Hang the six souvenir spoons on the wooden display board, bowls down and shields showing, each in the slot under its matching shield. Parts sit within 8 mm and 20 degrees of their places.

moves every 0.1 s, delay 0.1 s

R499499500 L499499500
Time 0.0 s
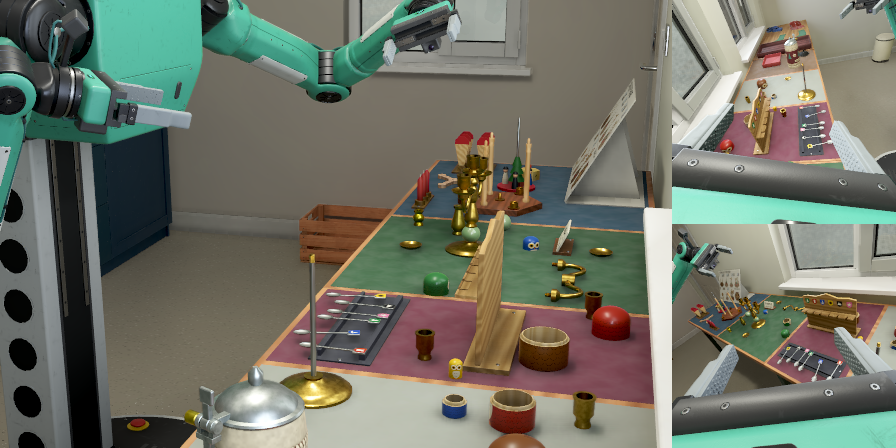C516 R446554573586522546544513411110e360621579 L536545679485529406411537526110e494572797

B501500495
B502501482
B505501464
B507502450
B508502441
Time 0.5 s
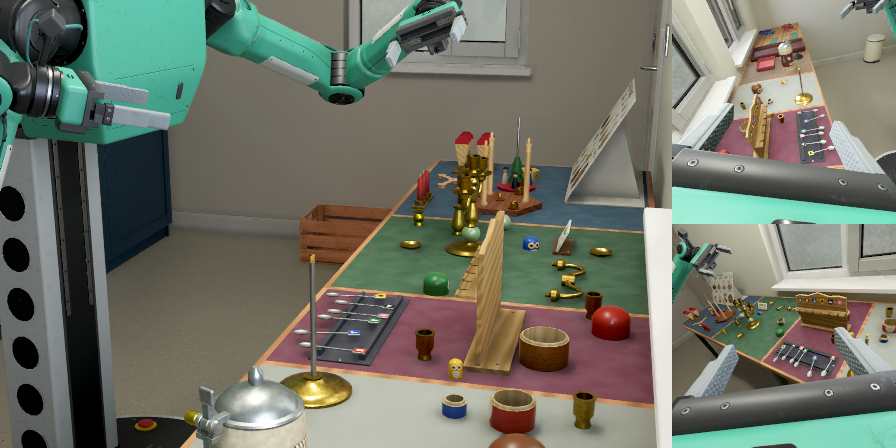C516 R438553569589522539537513408110e356620581 L537545668477529407413537533110e502572790

B508502438
B508501440
B507501448
B505501461
B503501477
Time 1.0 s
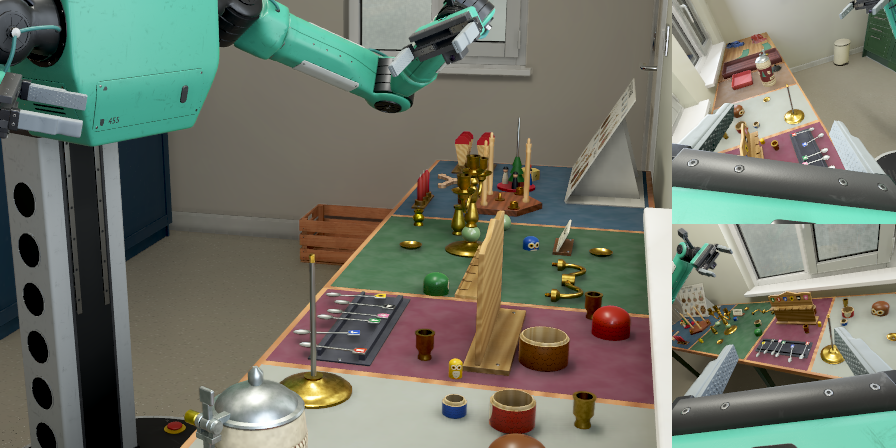C516 R417554559596522519516513402110e338620589 L534545635458529414422537551110e527572762

R499499502
hold
hold
hold
hold
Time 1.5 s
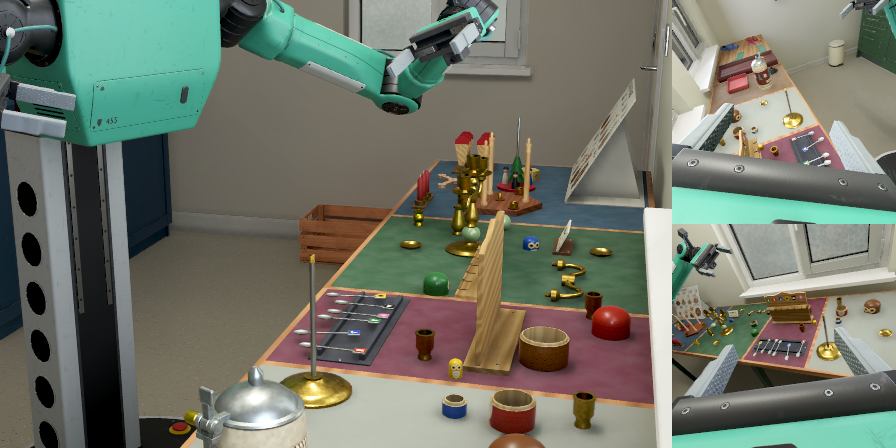C516 R414554559596522516514513402110e335621592 L534545632456529415423537553110e531572756

L497510500502503498496
L495521499504506496479
L494529498507509494500
L494533498509511492485
L493537498509512492500
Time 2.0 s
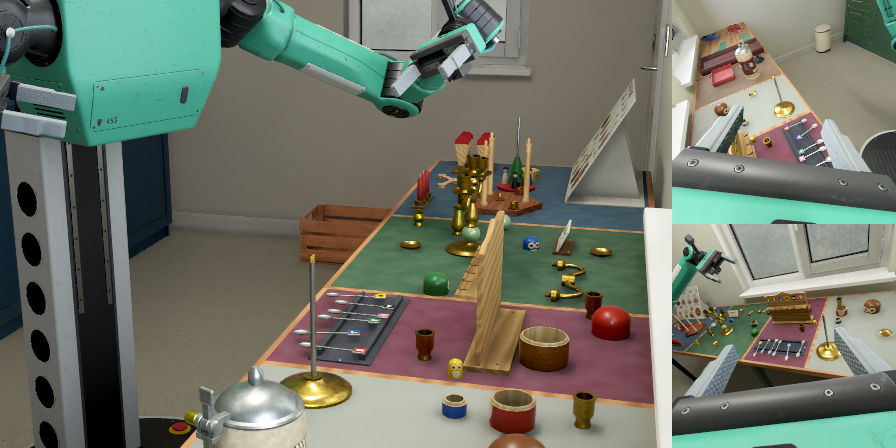C516 R414554559596522517514513402110e335620591 L532556631449539423432537563078e532573754

L492540499509512492483
L492543499510512491500
L492546498510513491484
L492548497510513491500
L492549497509512492483
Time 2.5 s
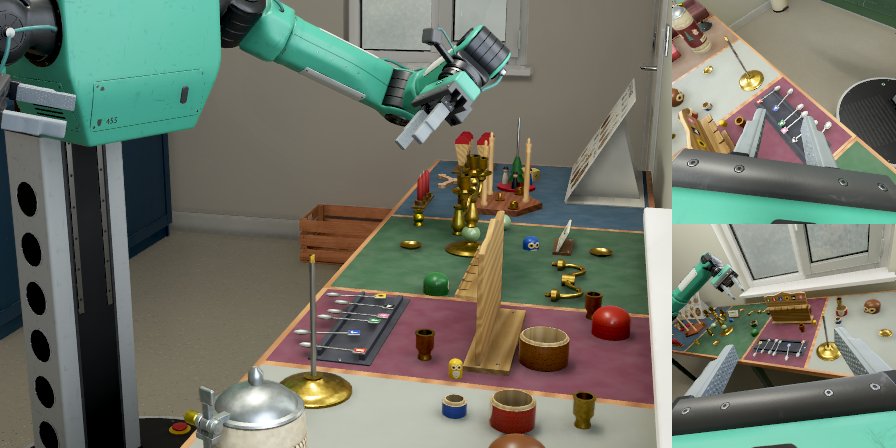C516 R414554559596522517514513402110e335620591 L528580629441559445456533583041e534576745

L491549498509512492500
L491549499510513491500
L491549499510513491500
L491547499509512492500
L492545499509512492500
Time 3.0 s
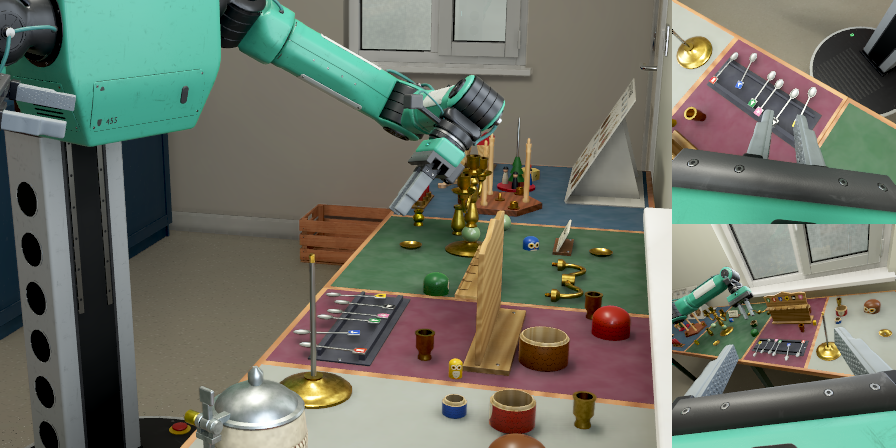C516 R414554559596522517514513402110e335620592 L524608628441576473482521596024e534581733

L493542500509512491500
L494537501510513491500
L495531502509512492500
L496524502507510494500
L497517502505507495500
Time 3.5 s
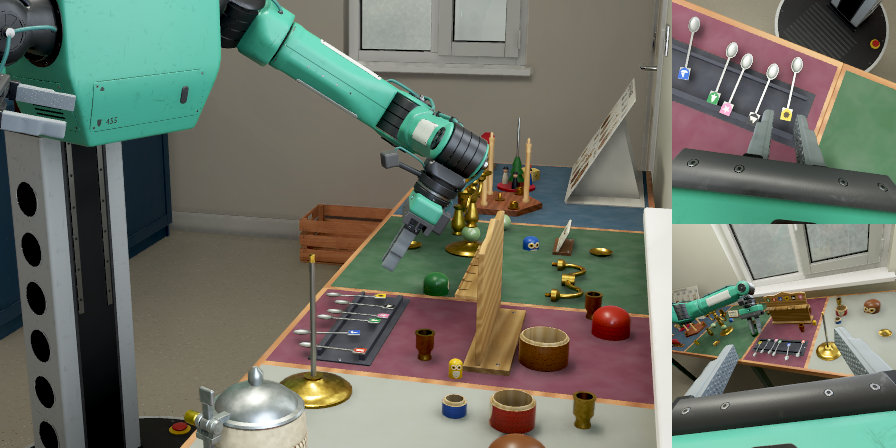C516 R414554558596522517514513402110e335620592 L520629628450587500507504600024e533585721

L498508501503504497500
hold
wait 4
L499499501
hold
hold
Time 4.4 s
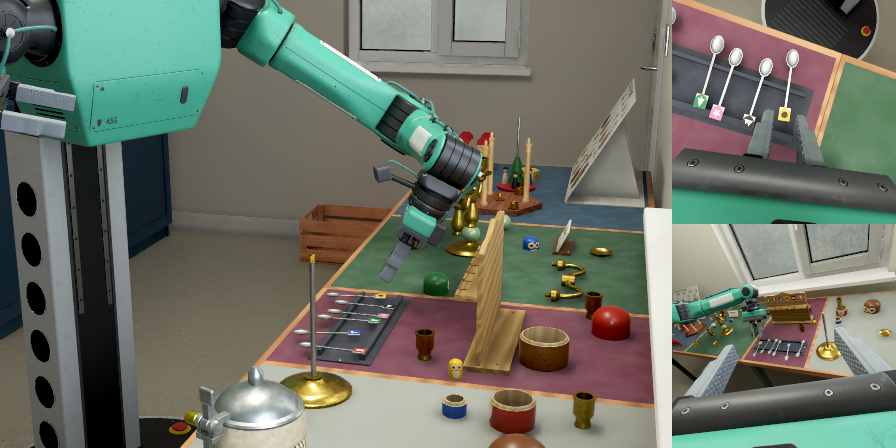C516 R414554559596522517514513402110e335621592 L520632628453588506512500599024e533585717

L498511502500499500500
L497522504500498500500
L497522503
L498515502
L498508501
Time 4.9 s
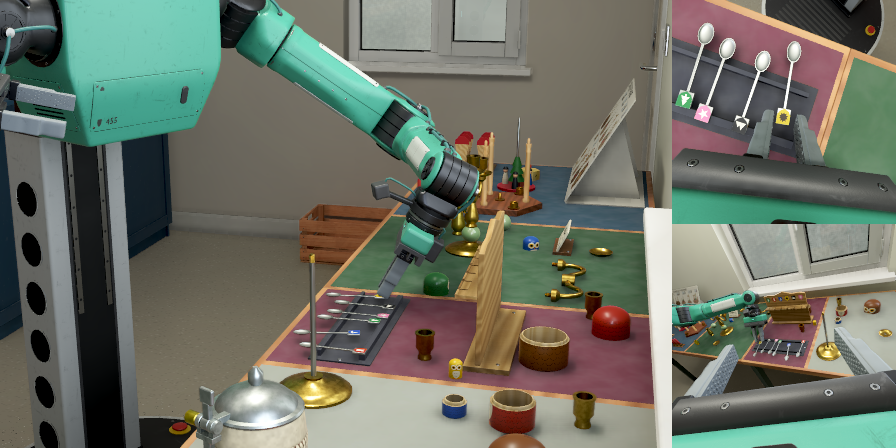C516 R414554559596522517514513402110e335621592 L519641629453588505510500599024e531588718

hold
hold
hold
L500499501500499500493
hold
hold
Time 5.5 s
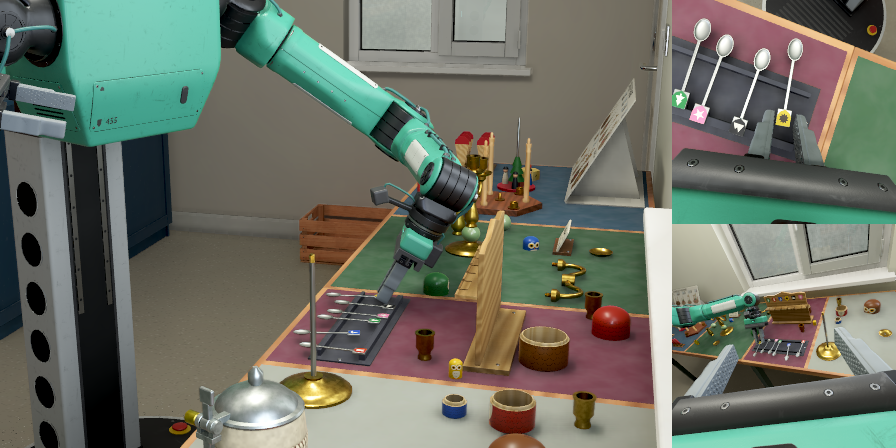C516 R414554559596522517514513402110e335621592 L519642629453588505510500600017e530589719

L499499500500500499493
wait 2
L500500501
L500500501500500500494
L500500501500500500504
hold
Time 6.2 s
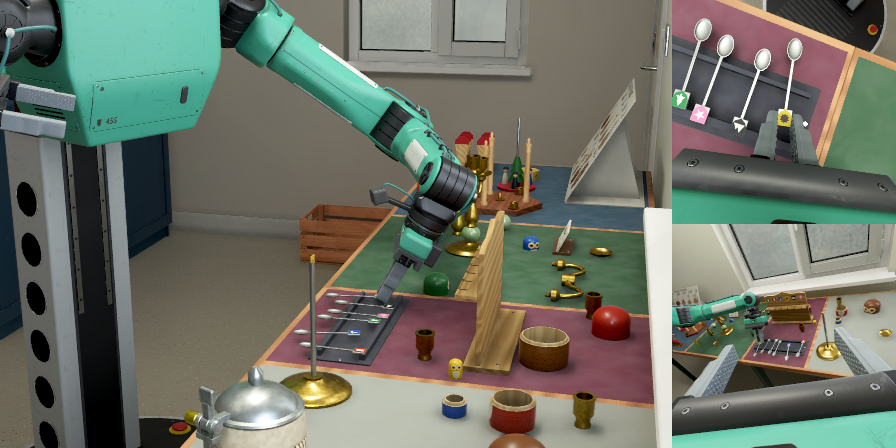C516 R414554559596522517514513402110e335620592 L519642629453588505510500600015e530589719

hold
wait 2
L502490500499501496500
L505481499498501492500
L507477497497501488500
L508477495497501484500e510485500
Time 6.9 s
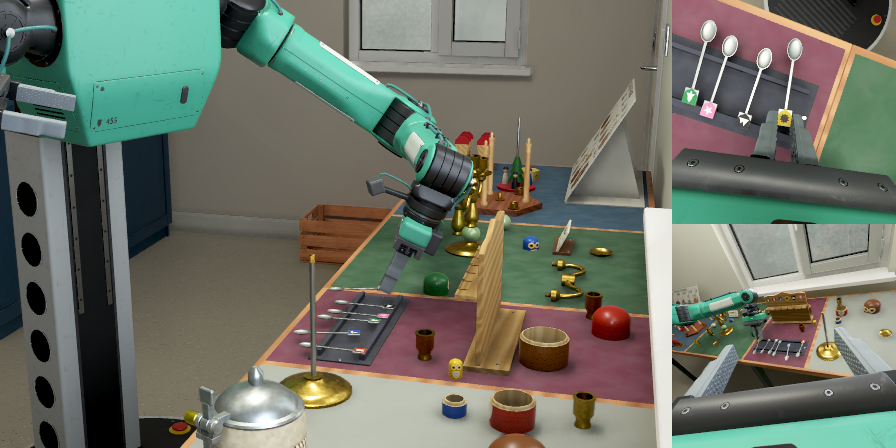C516 R414554559596522517514513402110e335621592 L520637629461592504511501599015e532587719

L509477492496501482500
L509479491496501482500
L508481489496501483500
L509481487496502482500
L509482485497502482500
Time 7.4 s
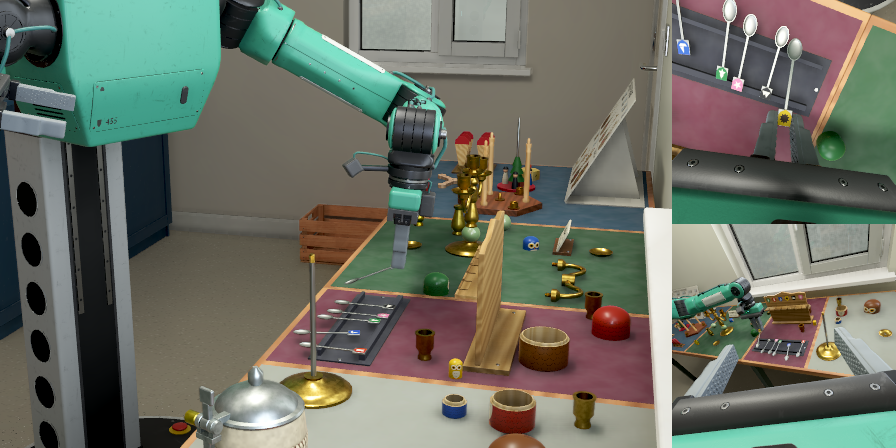C516 R414554559596522517514513402110e335621591 L526625623494600497514504599015e536580718

L509483484496501482500
L508486483496501482500
L508487482496502482500
L508489480496502481500
L508490479496501481500
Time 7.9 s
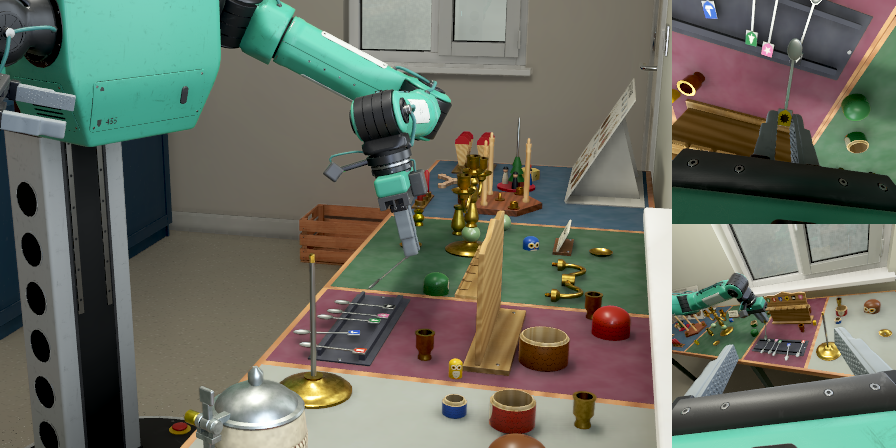C516 R414554559596522517514513402110e335621591 L531617613528595490518505598015e538576709

L508491479496501482500
L507493479497502482500e499494479
L507495479497502482500e498495478
L507495478496502482500e497498479
L507497479496502482500e496499480
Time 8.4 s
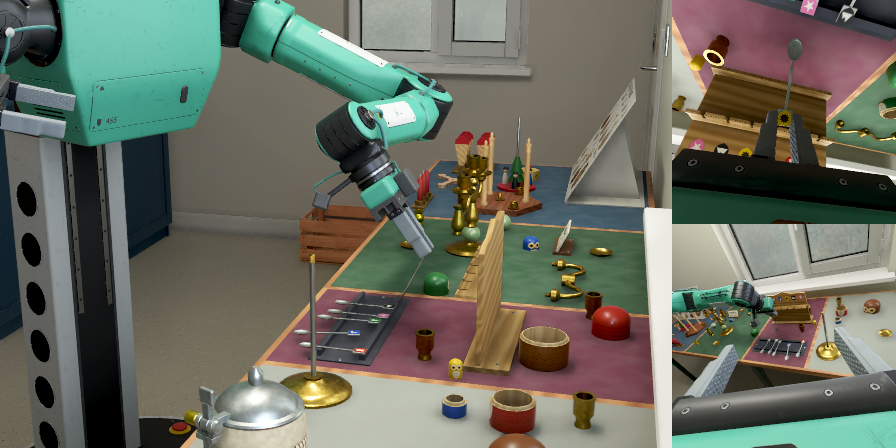C516 R414554558596522517514513402110e335620592 L535614601559579484523503597015e537574697

L508498480496501482500
L508499482497502482500
L508500485497502482500
L509499489497501485500
L509499494498501489500
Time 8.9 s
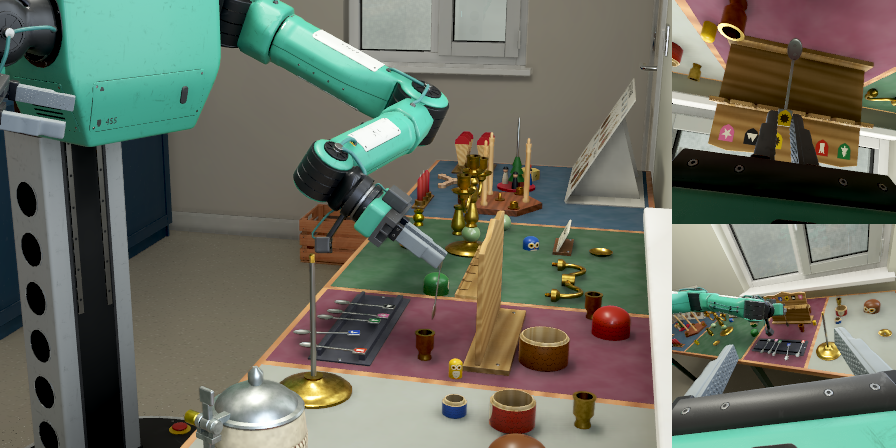C516 R414554558596522517514513402110e335621591 L540614591581554477526501596015e534574687

L505499498499501494500
hold
L500499501
hold
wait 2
L508498500500500501500
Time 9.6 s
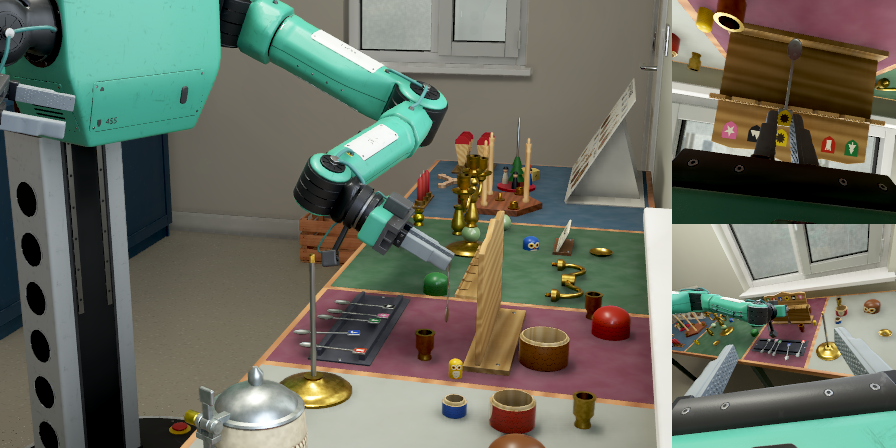C516 R414554558596522517514513402110e335621592 L542613589585547476527500596015e534574686

L517497499500499502500e504493502
L518498499500499502500e504492501
L514499499
L509501499
L506503499
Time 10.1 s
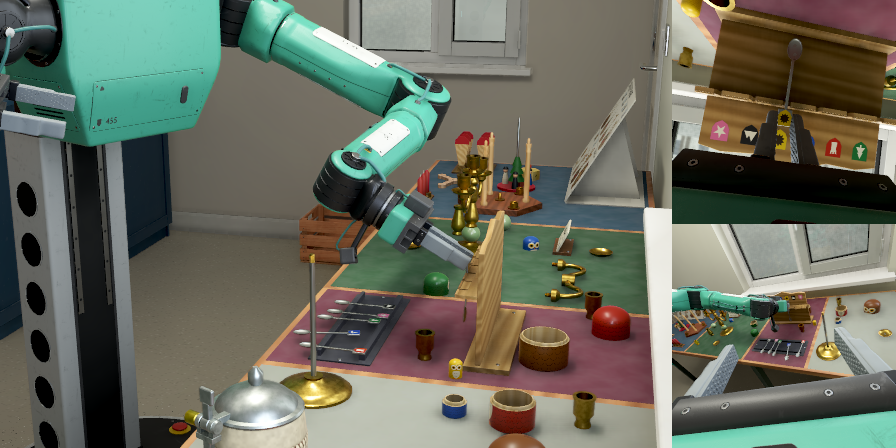C516 R414554558596522517514513402110e335620592 L549613588584549477526500596015e535572687

L503502500
hold
hold
hold
L500500501500500500510
L500500501500500500509
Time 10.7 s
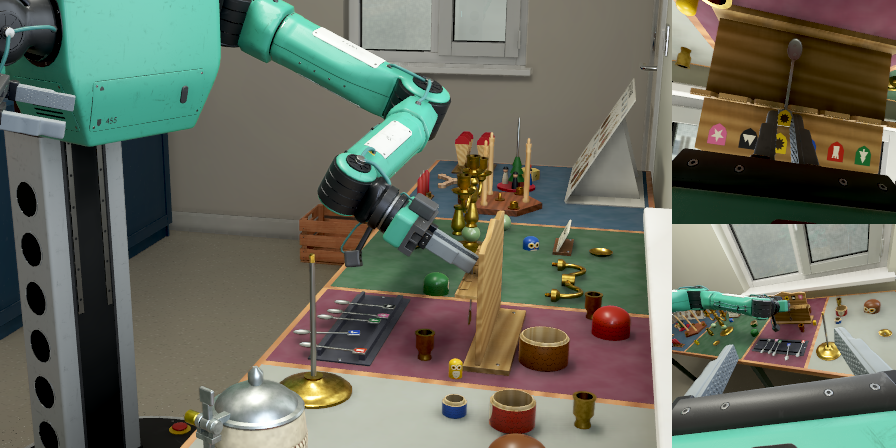C516 R414554558596522517514513402110e335620592 L550614588584549477526500596016e535572687

hold
hold
hold
hold
L493499504501500505500
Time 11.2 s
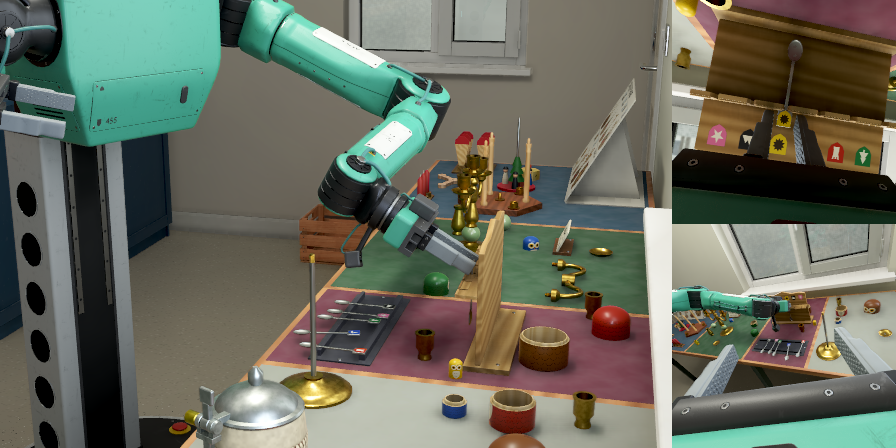C516 R414554558596522517514513402110e335620592 L551614588584549477526500596024e535572687

L487499506502501510500
L487501507503501514500
L488504508504500516500
L489505508504500517500e503499506
L490506509504501518500e503498507
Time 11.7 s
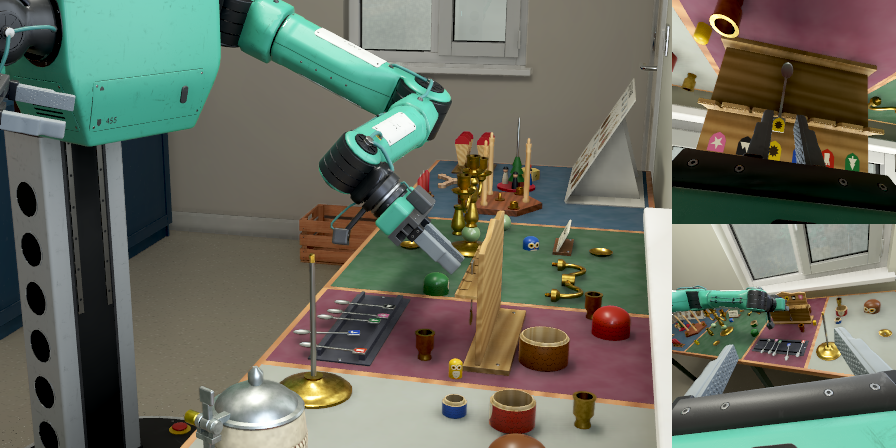C516 R414554558596522517514513402110e335620592 L544616591570568480527501596024e536573689

L490506511505501518500
L489507512505500518500
L490507512504500518500
L490508513504500518500
L490509515505500518500
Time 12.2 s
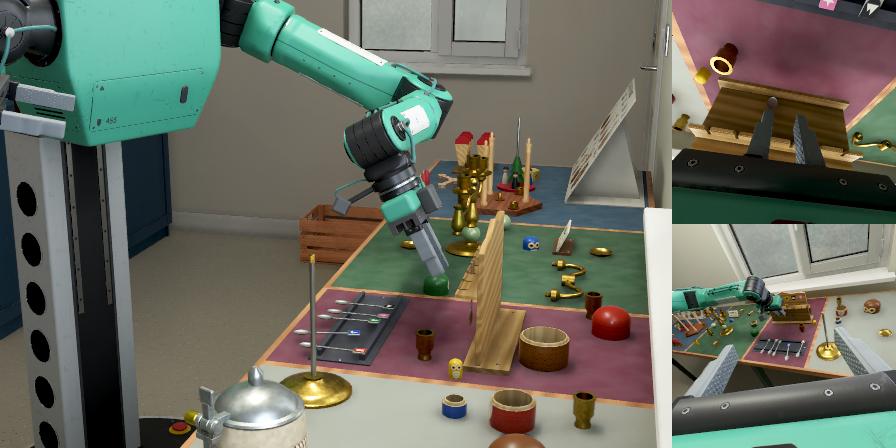C516 R414554558596522517514513402110e335620592 L539620596542589486527503596024e537573694

L490508515505500518500
L489508516505500518500
L488508517505500517500e501503509
L488508517505500517500e501502508
L487507517505500518500
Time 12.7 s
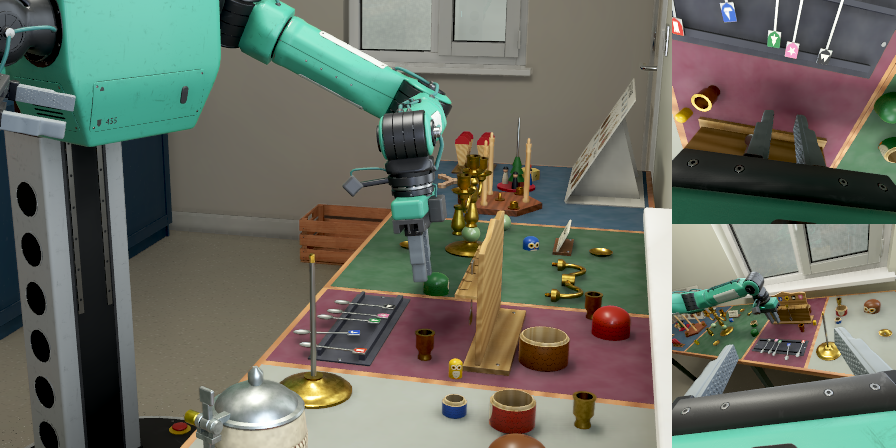C516 R414554558596522517514513402110e335621592 L533625605510599495526503596024e537576699

L487507518506501518500
L487508518506501517500
L486508516506500517500
L486509515506501517500
L489508511505501514500
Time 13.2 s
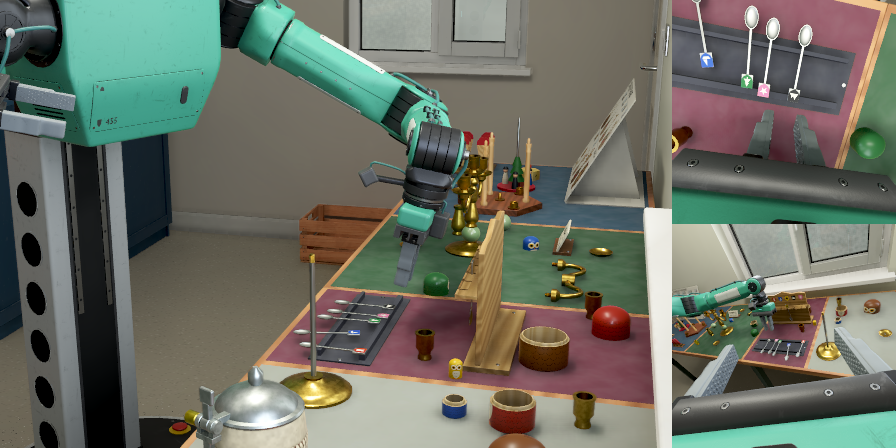C516 R414554559596522517514513402110e335621591 L525630614476597506526501596024e536579703

L493508507504501510500
L496505504
L498501502
L499499501500500500500
hold
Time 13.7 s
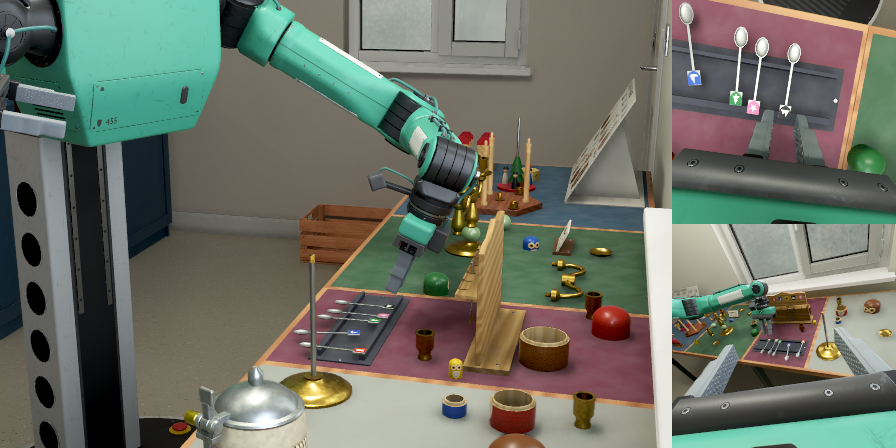C516 R414554559596522517514513402110e335621591 L522633616464593510528500596024e534582703

L500501501
L500510502500499500500
L499519503500498500500
L498520503
L498516502
L499508501
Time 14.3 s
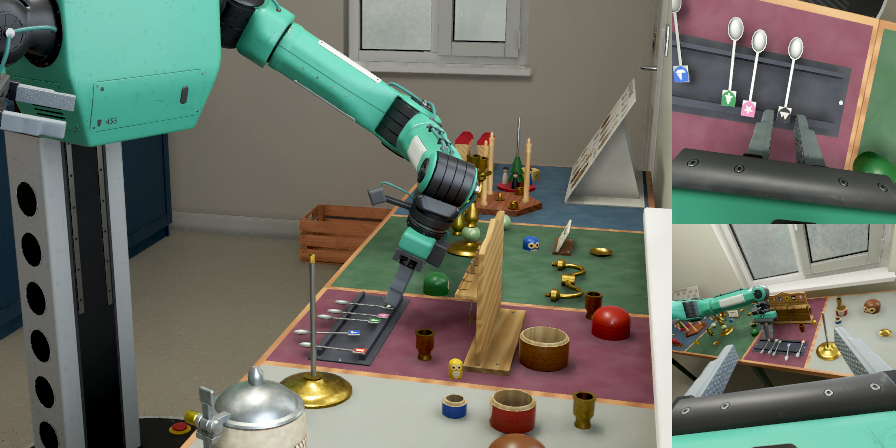C516 R414554559596522517514513402110e335621591 L522640617464593510526500597024e532585704

hold
hold
hold
L499502501500500500493
hold
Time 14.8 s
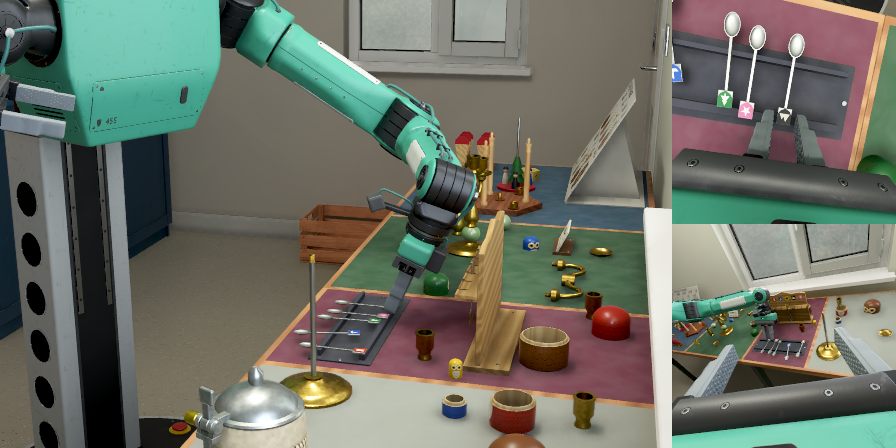C516 R414554559596522517514513402110e335621592 L522641617464593510526499597022e532585704

L499502501499500500493
hold
hold
hold
L499502500500500500494
L499502500500500500504
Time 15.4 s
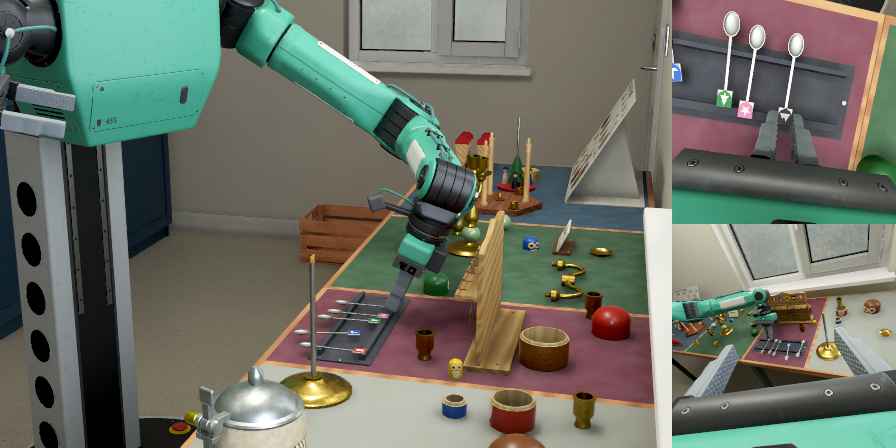C516 R414554559596522517514513402110e335621591 L522641617464593510526500597015e532585704

hold
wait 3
L501492499498500497500
L505481497497500493500
L509474492496501488500
L511473488496501484500
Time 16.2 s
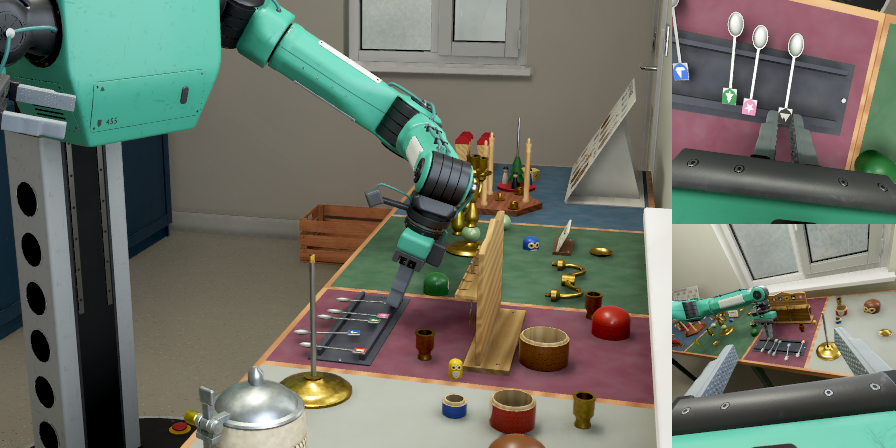C516 R414554558596522517514513402110e335621591 L523638616469595508526500597015e533584704

L512475484496501482500
L513478481495501482500e507483487
L513481480495500482500
L512483480495500482500
L509486480495500482500
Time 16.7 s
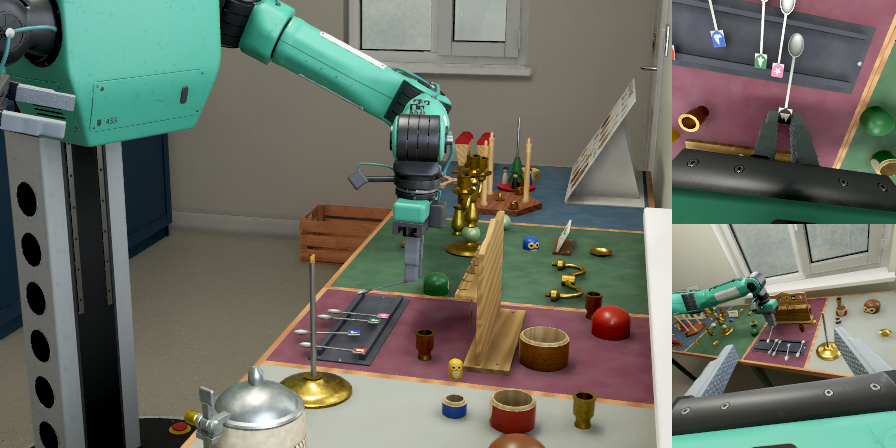C516 R414554558596522517514513402110e335620592 L530625607501600500527499596015e537575699

L508488480495500482500
L508489480495500482500
L507491481495500482500
L506492483494501482500
L505491484494501483500
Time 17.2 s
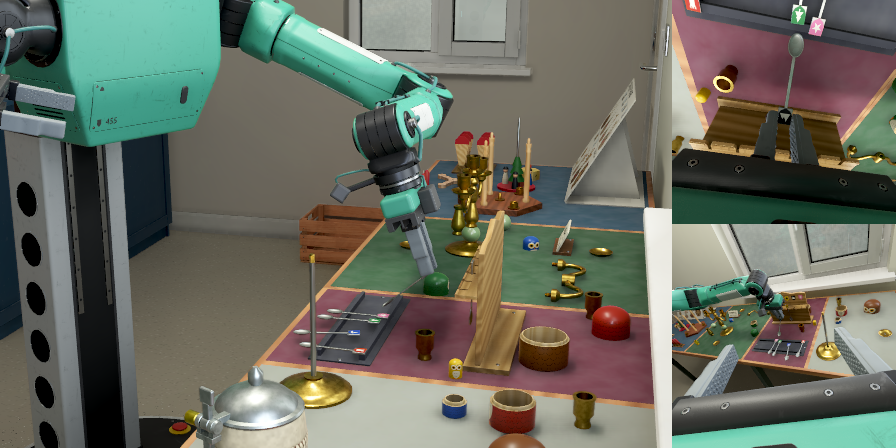C516 R414554558596522517514513402110e335621592 L535619595535593492527498596015e536572690

L504492486495500483500
L503494487495499482500e496497485
L504494488494500482500e496497486
L504494489494500482500e495499486
L503495491495500482500
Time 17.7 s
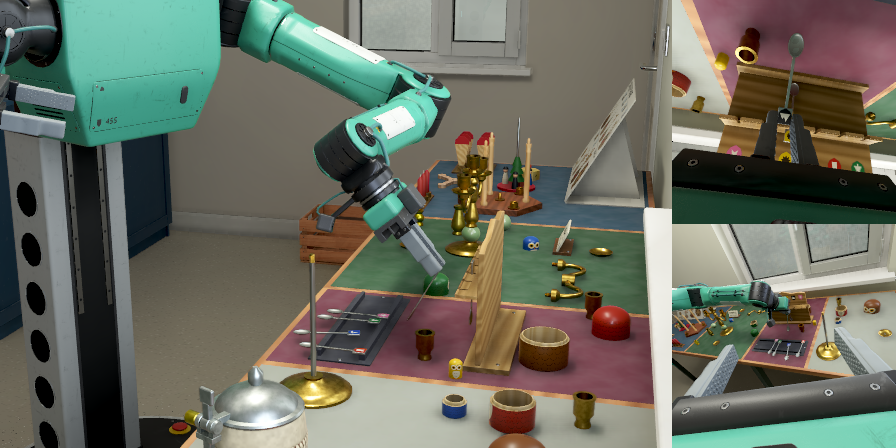C516 R414554558596522517514513402110e335620592 L538615586564575483527499596015e534570683

L503495492495500482500
L504495493494500483500
L504495495494500483500
L505496496495500486500
L506498497497500490500e498498494
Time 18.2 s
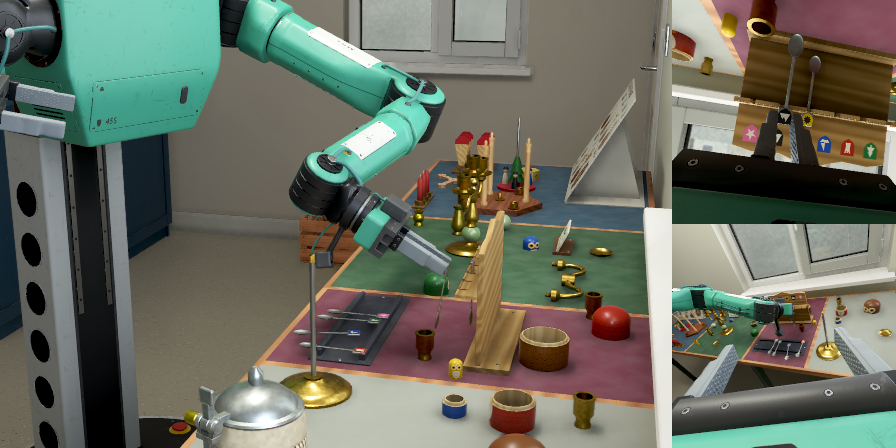C516 R414554558596522517514513402110e335621592 L540613582585547477526500596015e532572677

L504498498498500494500
hold
hold
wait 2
L500500502
hold
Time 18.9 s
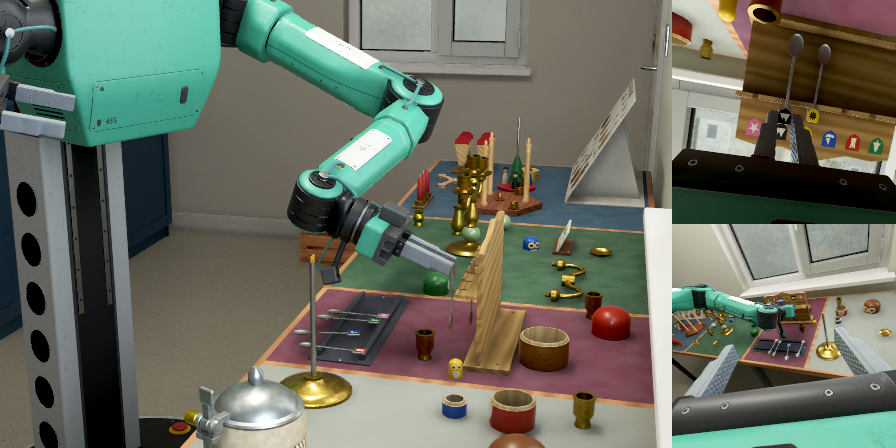C516 R414554558596522517514513402110e335620592 L542612580590537475526500596015e531571676

hold
hold
L506499500501500501500
L511499499
L512499499
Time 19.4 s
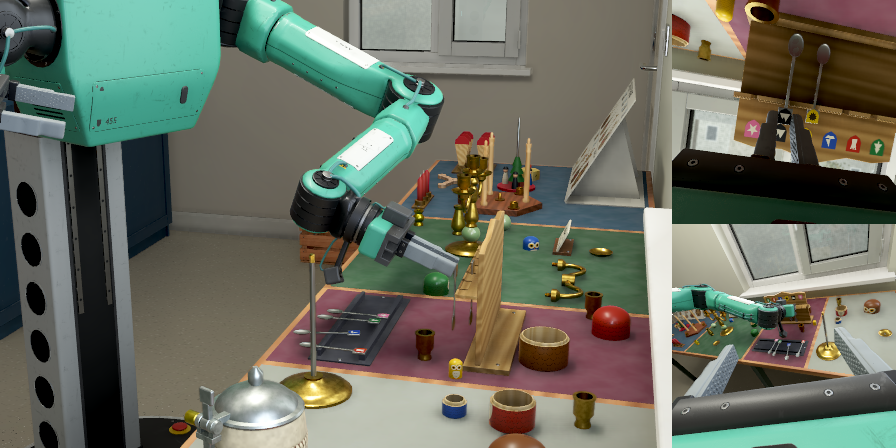C516 R414554558596522517514513402110e335621592 L544612580589538476526499596015e531571676

L509499499
L506501499
L505502500
L502502501
hold
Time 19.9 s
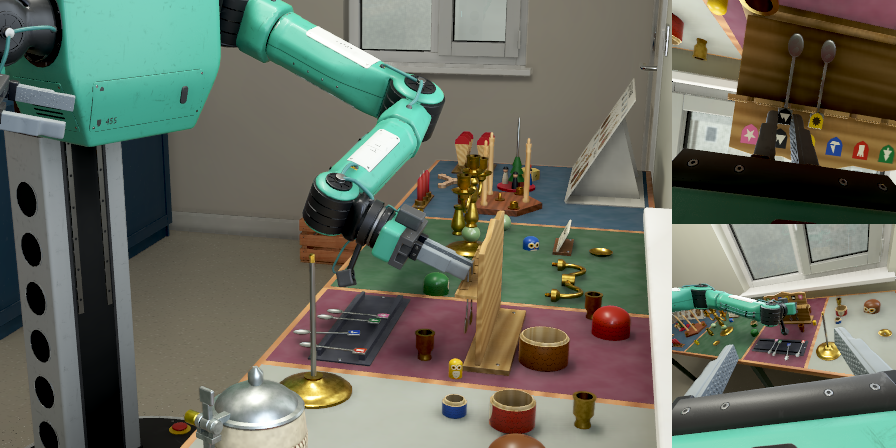C516 R414554558596522517514513402110e335621592 L548613579589538476526500596015e532571677

hold
L500499501500500500510
L500499501500500500509
hold
hold
hold
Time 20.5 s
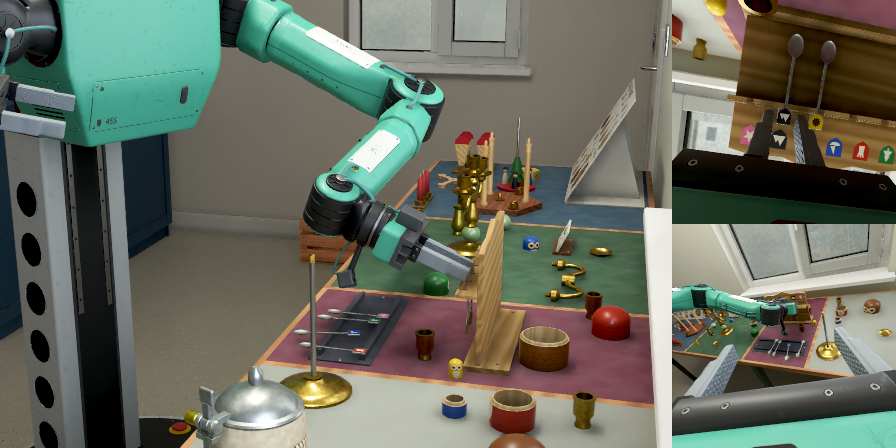C516 R414554558596522517514513402110e335621592 L548613579589538476526499596024e531571677

hold
hold
hold
L495500503501501505500
L491502505503501511500
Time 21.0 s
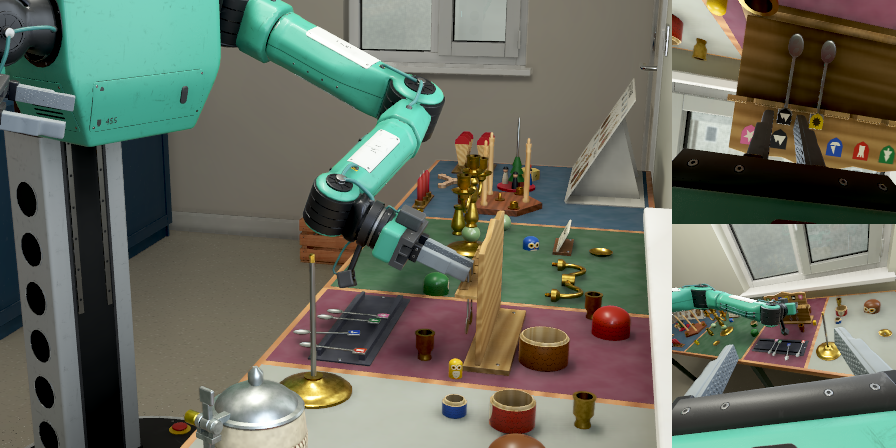C516 R414554558596522517514513402110e335621592 L548613579589538476526499596024e531571676

L488504507504501515500e503498505
L487506508504501517500e504498506
L486508509504500518500
L485509510505500518500
L485508510505501518500
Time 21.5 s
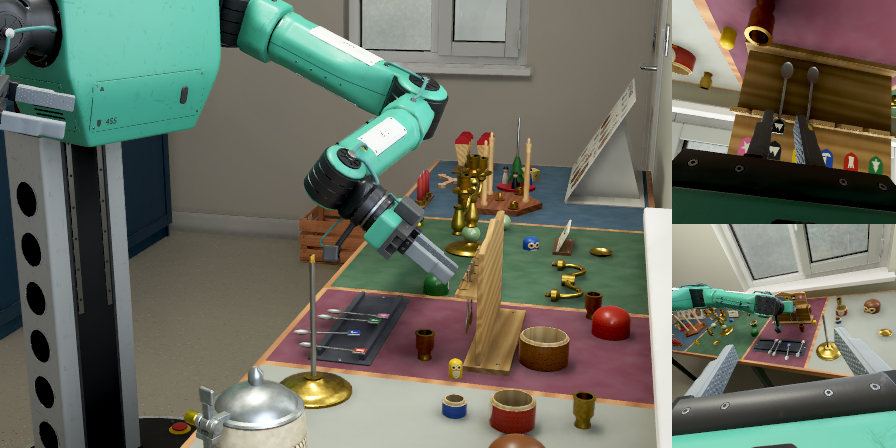C516 R414554558596522517514513402110e335621591 L541617582575563478528501596024e533571680

L485509511504501518497
L484509512504500518500
L483509512505500519500e501503507
L483508512505500519500
L483508512504500518500
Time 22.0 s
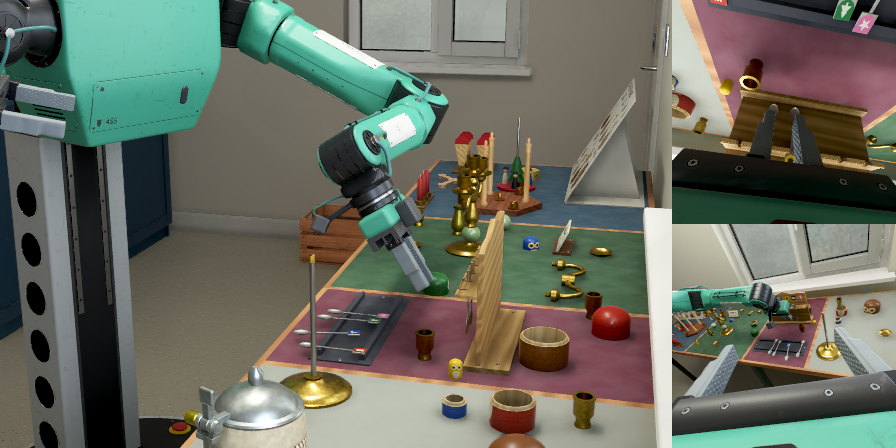C516 R414554558596522517514513402110e335621591 L532622588548586484528502596021e534573685

L482508512504499518500
L482507512505499518500
L482506512505500518500
L483506512505500518500
L483505512505499518500
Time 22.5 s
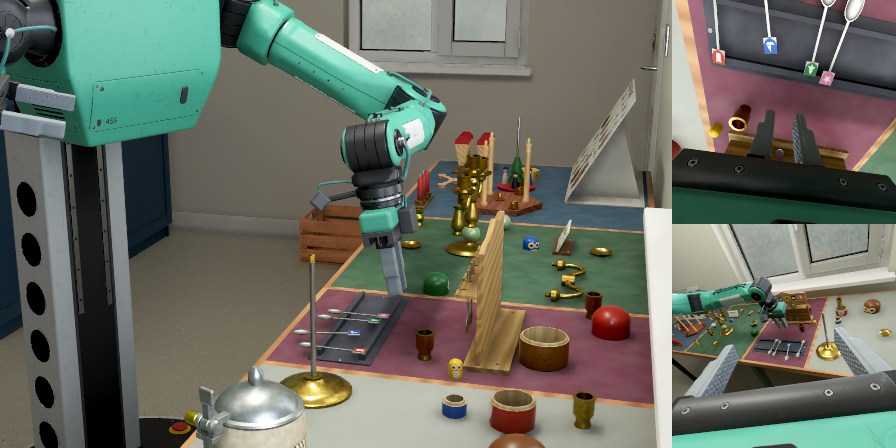C516 R414554558596522517514513402110e335621592 L522627594515599492527503596021e533577689

L484503512505499518500
L484503511505499518500e497506502
L485503509506499518500e497505500
L486503509506500518500
L486502508505500518500
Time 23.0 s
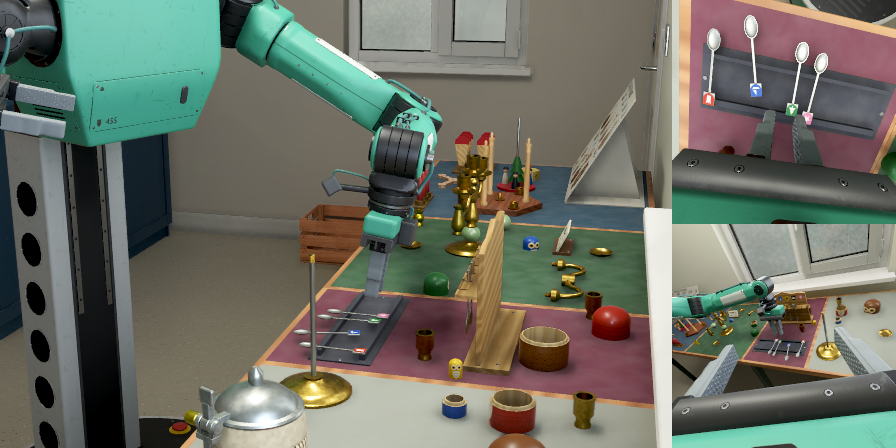C516 R414554558596522517514513402110e335621592 L513629599480598502524503597021e531581691

L487502508505500518500
L489502507506499517500
L491504505505499514500
L493505504503500511500
L496503503502500506500
